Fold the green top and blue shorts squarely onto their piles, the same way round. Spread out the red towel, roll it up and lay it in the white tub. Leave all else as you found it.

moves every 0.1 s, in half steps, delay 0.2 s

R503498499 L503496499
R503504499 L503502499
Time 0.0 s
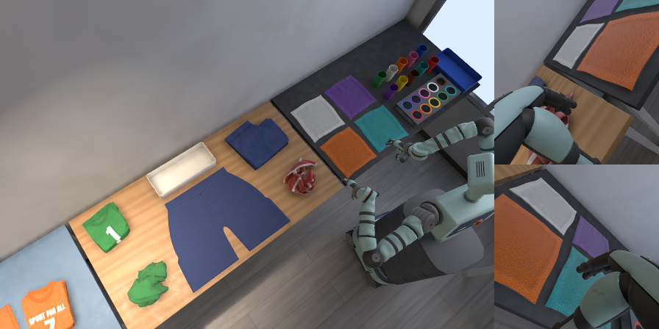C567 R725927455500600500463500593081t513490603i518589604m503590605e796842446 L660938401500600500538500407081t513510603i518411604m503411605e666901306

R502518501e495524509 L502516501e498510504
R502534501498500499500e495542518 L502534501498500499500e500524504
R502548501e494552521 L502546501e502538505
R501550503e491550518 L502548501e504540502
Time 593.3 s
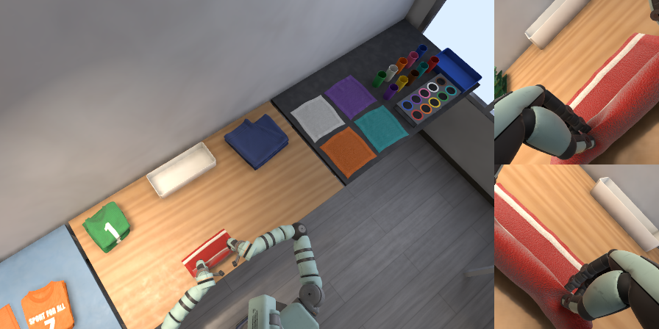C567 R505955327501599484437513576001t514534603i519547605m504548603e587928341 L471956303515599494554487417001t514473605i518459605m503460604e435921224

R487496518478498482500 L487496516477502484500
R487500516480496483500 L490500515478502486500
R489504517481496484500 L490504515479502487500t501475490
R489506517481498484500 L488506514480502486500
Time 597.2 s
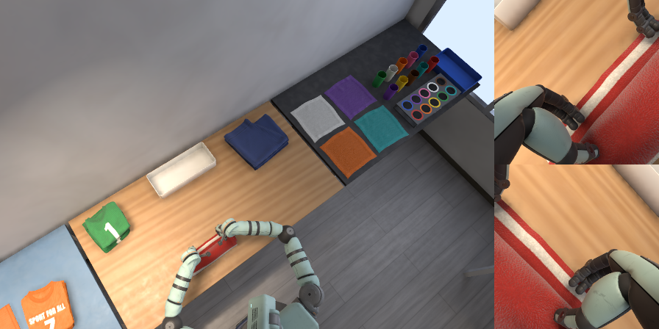C567 R493963343515593467438534570031t513517604i518561605m503561605e574930338 L462963316527593476548465420031t513483605i517439605m503440605e442923237

R503488499527504522500 L501488498529498517500
R504484497528504521500 L500484496529498519500
R504478496526504520500 L503478495529496519500
R505476494524502519500 L505476494525496517500
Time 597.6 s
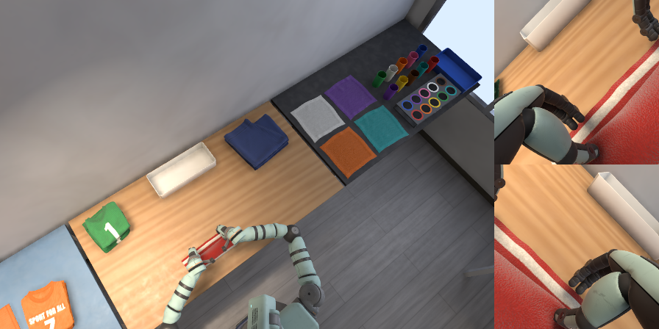C567 R492961344497599487437508577031t513517604i518561605m503561605e581933339 L461961317513599498553491416031t513482605i517439605m503439606e438925230

R509480491518502513500 L505480491517498511500
R509486487507500508500 L506486492511500505500
R509488487504500504500 L506490492505500503500
R511488488505500503500 L506490492503498504500
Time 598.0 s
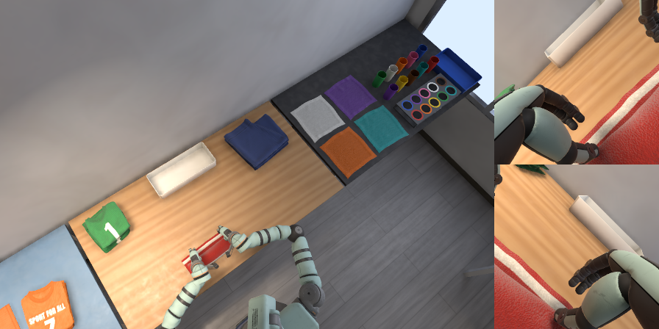C567 R493957343485599503438489578031t513518604i518561605m503561605e585934340 L461957316503599515555511417030t513482605i517439605m503439606e436925226

R512488486504500502500 L507488490504498504500
R512488486503502504500 L507488490505500503500
R510488485504502504500 L506488492505500503500
R510490485505500503500 L506490492505500503500
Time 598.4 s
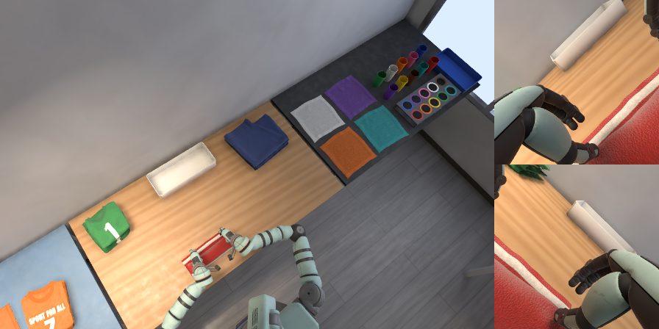C567 R495955340482598505438485577031t513518604i518561605m503561605e587934341 L462955315500598518555516418030t513482605i517439605m503439606e436925225

R512494486504500502500 L508492488504500502500
R512496486503500504500 L510496485504500502500
R510498485 L510498485503498504500
R510498485504500502500 L510498485
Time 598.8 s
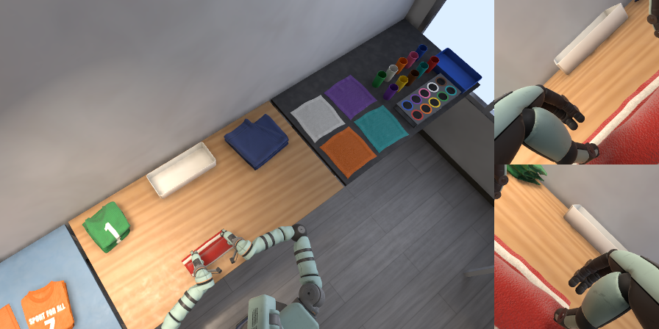C567 R497954337480598509439480577031t513518604i518561605m503561605e589933341 L464954313498598522555519419030t513482605i517439605m503439606e435925223

R512498486504502502500 L512498486504500502500
R512498486503502504500 L513500484
R510498485 L510498485504500502500
R510498485502500501500 L511498488
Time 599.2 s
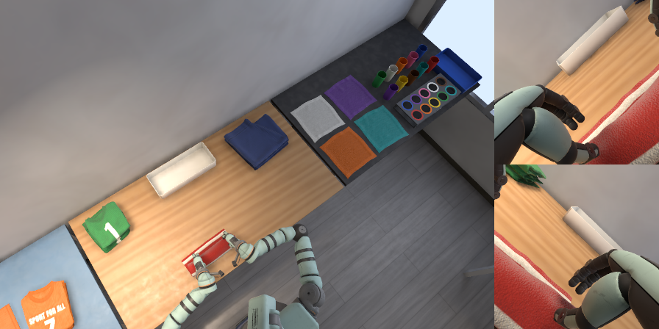C567 R499954335478597511440477577031t513518604i518561605m503561605e590934341 L466954310496597524555522420030t513482605i517439605m503439606e435925222

R507498490 L507498490
hold
hold
hold
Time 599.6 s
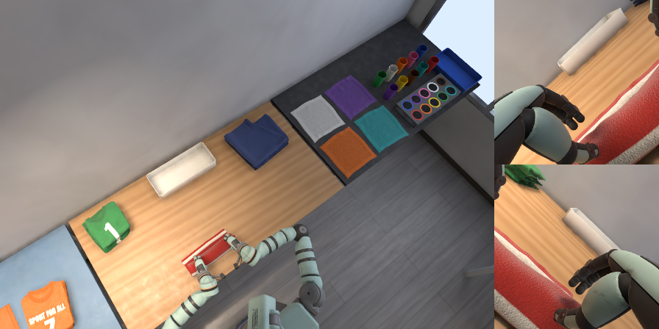C567 R501954333477597512441476577031t513518604i518561605m503561605e591934341 L467954308495597525555524420030t513482605i517439605m503439606e434925221

R504506493506500505500t500502500i500499500m500499500 L505506494506498505500t500499500i500502500m500502500
R508514488512502508500t500508499i500495499m500497499 L510514489512498508500
R509518487512502508500t500503500i500499500m500499500 L511518488513498509500m500501500
R508518488513502509500t500509498i500495499m500497499 L509518487513498509500
R508520488513502509500t500497501i500501501m500500501 L512520486513498509500
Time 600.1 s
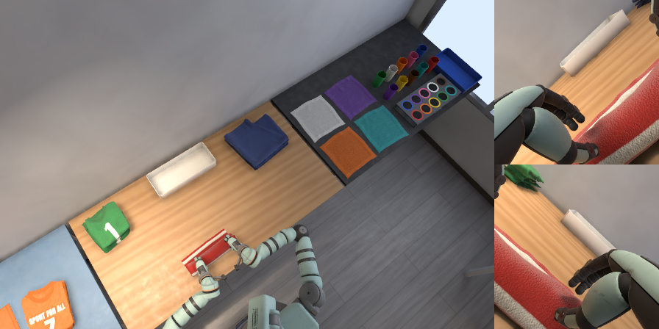C567 R501956332474595517442471576027t513520604i518559605m503560605e592936341 L468956307492595529555529421028t513481605i517440605m503441606e434927220

R508518488511500510500 L511518488512498508500
R505516491506500505500 L506516492506500505500
R503512495i500501500 L504514496
R501510498 L503512499
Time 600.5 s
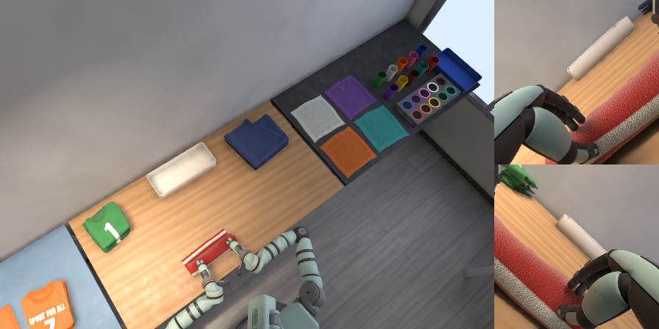C567 R503961330468591525445460573024t513522604i518558605m503559606e593942340 L470961305486591539554540426028t513481605i517441605m503441606e434933219

R501512498 L501512498
R501512498 L501512498
R501512498m500500499 L501510498
R501514498 L500512500
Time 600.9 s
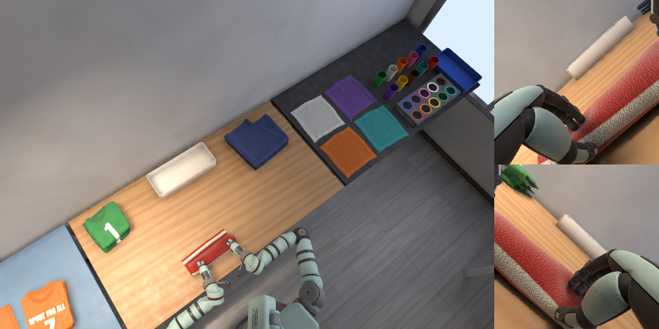C567 R503964329467591526445459573027t513520605i518559606m503559606e594944339 L470964305485591539553541426028t513481605i517441605m503441605e434936218

R500514500 L500512500
R502510501i500499500 L500508500
Rt499500499
hold
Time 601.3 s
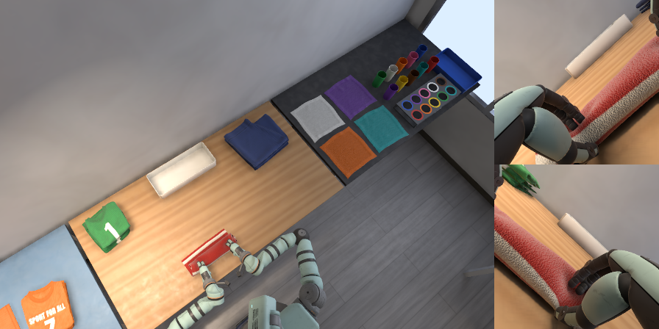C567 R503967329467591526446459573028t514520605i518560606m504560605e594946339 L470967304485591540553541426028t513481605i518441605m503441605e435938218

Ri500498499 Lt500499499
R501504503500500500500t499502500i500495499m500498500 L500502500500498500500t500496499i500503500m500503500e499496502
R499508506504502504500t499503501i500494500m500496501 L499506502505498503500t500495500i500505500m500505500
R501510507510504507500i500495500 L496508503511498505500
R501510507512504508500t499504500i499495500m500496500 L496508504512498506500t499496500i500505500m500505500
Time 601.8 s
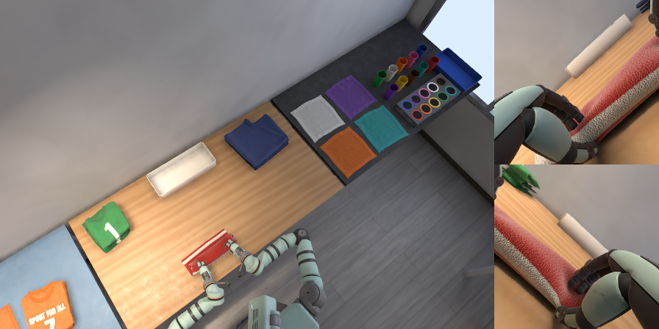C567 R503967329466590527446457573027t513521604i518559605m504560605e595947338 L470967305484590541553543427025t513479604i518442605m503441605e435938218

R498508508510502507500t499505500i499493500m499495500 L496506504512498508500t499496500i500506500m500499500
R498506508t499505500m499495500 L496504504t499496500i500506500m500499500
R498504508t499505500i500492499m499495500 L495502506t499495500i500507500
R498504508500502500500t499507499i500491499m500500499 L495502506t499495499i500502499
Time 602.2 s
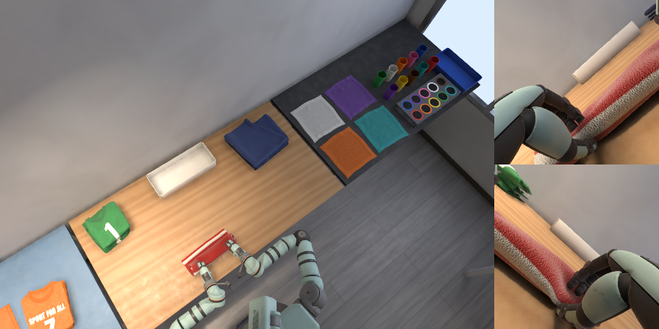C567 R502967330461585535450448570020t514524605i518556606m504556605e595949338 L470967305479585548551552432019t514476605i518445606m504443605e435941218

R498504508t499504499i500495499m500499500 L496500504t499493499
R497504505t500512496i499490497m500496499 Lt499493498i499508498m500501500
Rt501520493i499485494m500493498 L496502503t500486495i499515496m500504499
Rt502524491i499483493m500492498 Lt501479492i499519494m500507498
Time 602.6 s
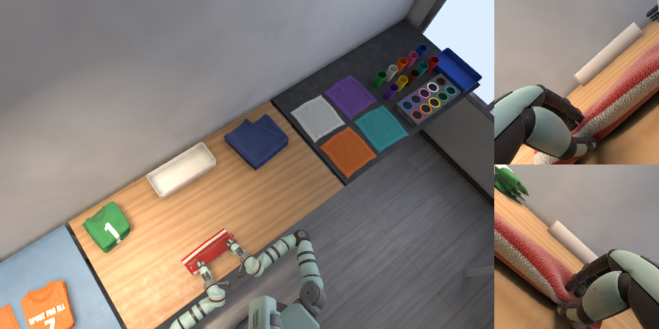C567 R502967331460585536451448570017t513525605i518553607m504555605e595950337 L469967306479585548551552432018t514474605i518445606m504443605e435941218

R501504503 Lt501478491i499519493
Rt501519492
Rm500492497
L498502499
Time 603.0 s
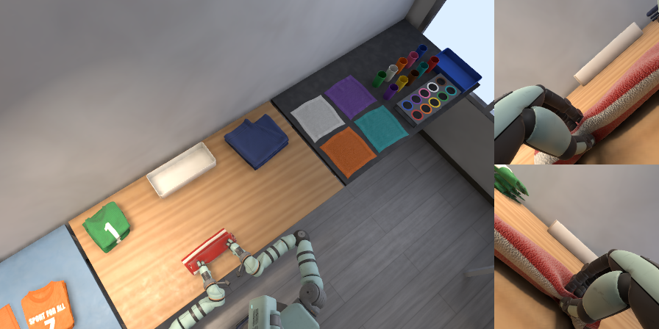C567 R502967331460585536451448570008t514531604i519549605m504554605e595949338 L469967307479585548551552432012t515471604i519448606m504444605e435941218

hold
Ri498486494
Lm500506498
hold
R501498498492498494500 L499496497494500495500
R503488495484496487500 L501486494485500490500
R507484490484498487500 L505482489483502489500
R513484484488498489500 L511484483487502491500
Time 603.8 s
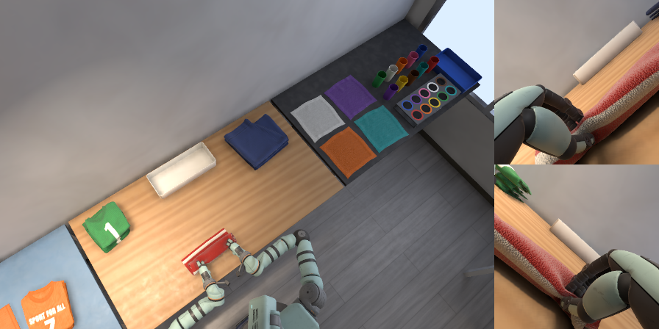C567 R502966331462587532449452571007t514532603i518549605m504554605e595949338 L469966306481587546553549430012t515470604i519448606m504444605e435940218

R513484482491498491500i499485494 L512484481489502495500
R513484484493500492500e497482505 L513484484491500495500
R513486484492500494500 L512484486492500494500
R513486482492498494500m500495498 L513486484490502493500
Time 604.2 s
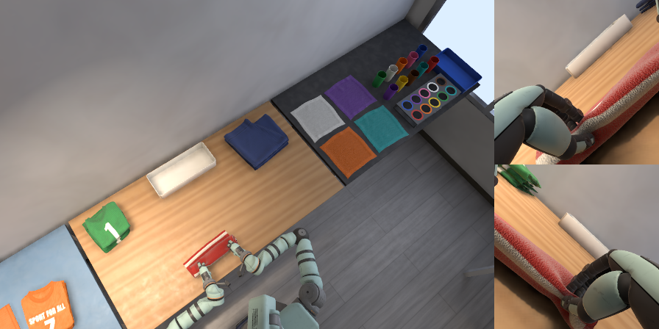C567 R504964328469592524444462574005t514533603i517549605m504551604e594946339 L471964303486592537554539425011t515470604i519449606m504445604e434935218

R513486482492498494500t501517493 L511486483489502495500i497517493
R513484484492500494500 L510486485491500495500
R513484484492500494500 L513486484492500494500
R513486484491500491500 L510486485492502494500
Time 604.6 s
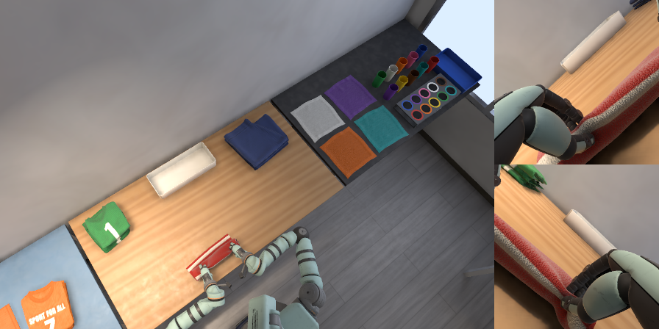C567 R507961324473595518442469575004t514533603i516549605m504550604e593942340 L473961300491595531555531422010t514470604i517449606m504446604e434932218

R505486494488498489500m500495498 L504486493486502493500
R496486507484498487500t501517492 L496486504481502488500
R491486513481498484500 L491486513480502486500
R490486515480498483500 L488486514478502486500
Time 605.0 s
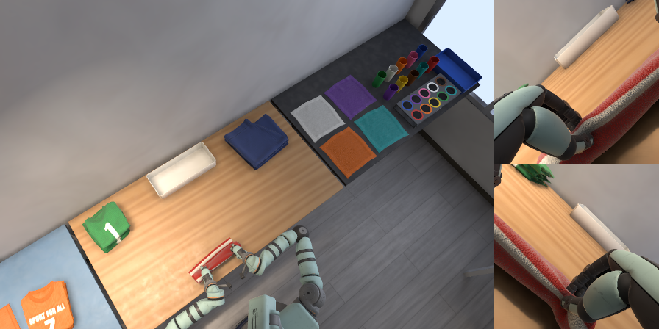C567 R508959322480597510439480577004t514533603i516549605m504549604e592938340 L475959298497597522556520419010t514470604i515449606m504447604e434928219

R490484515480498483500 L489486512478502486500
R490486515480498483500i501485494 L489486512479502485500
R489488517479498485500t501517493 L488488514479502485500
R487492518478496482500 L488492519477504484500
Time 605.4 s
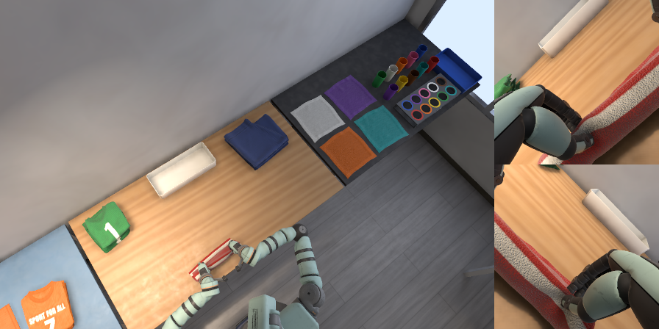C567 R506956325494600492437503577003t514533603i517548605m504549604e589932341 L472956301509599504555498417009t514470604i515450605m504447604e435923221

R487496518478496482500 L488496519475504483500t501480492
R487496518478498482500t500518492 L487496518475502483500
R487496518478498482500i497486494 L487496518475502483500
R487496518478496482500 L487496516476504486500i501517494m500503499
